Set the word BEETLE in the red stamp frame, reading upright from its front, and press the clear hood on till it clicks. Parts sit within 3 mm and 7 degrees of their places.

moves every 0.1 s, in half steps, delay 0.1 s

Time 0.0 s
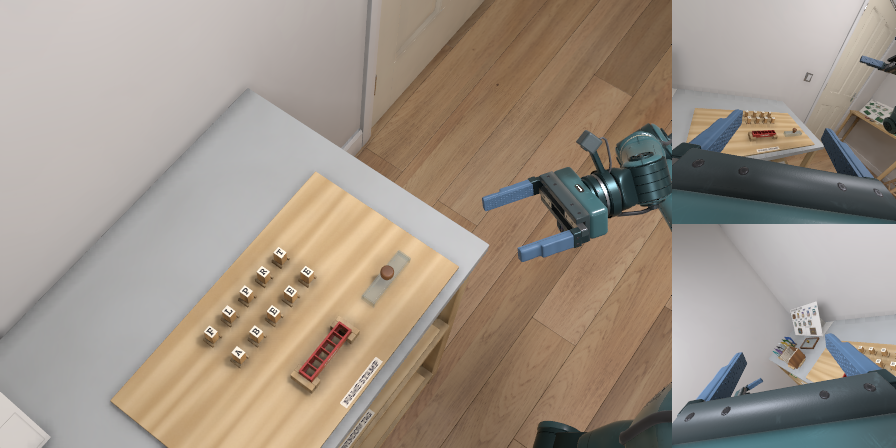C562 R562779400406506468473543586110e637832462 L538826323461507592591490539110e598883252

hold
B504500499
B514501498
B527503497
B539504495
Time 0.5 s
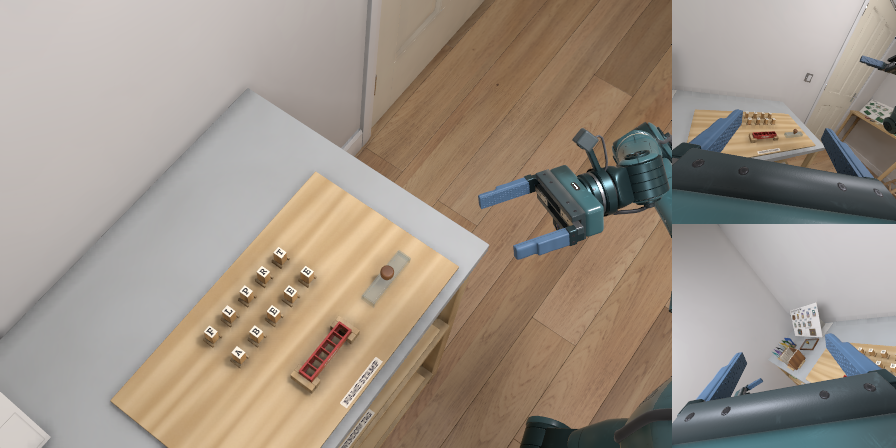C562 R559779401405506468473543586110e635832463 L535826325462507592592490539110e595883252

B549504493
B556504492
B560505492
B560505492
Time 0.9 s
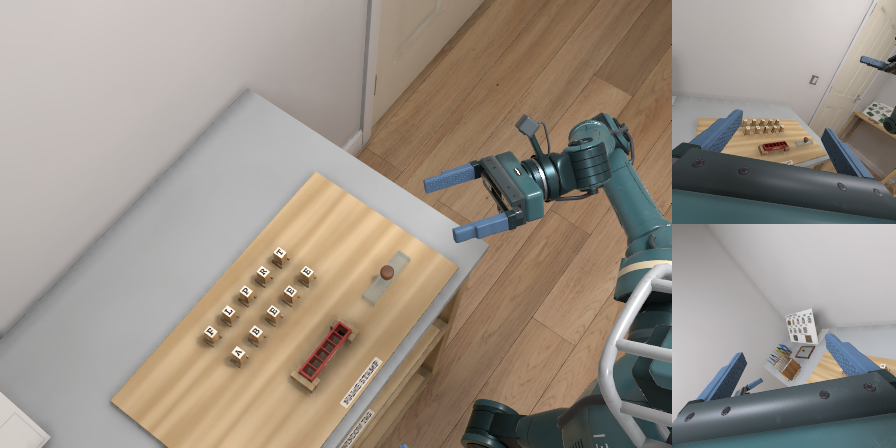C562 R538779408405506470476543587110e617832467 L512826332464507593592490537110e573883258

B557505493
B552505493
B542504494
B531503496
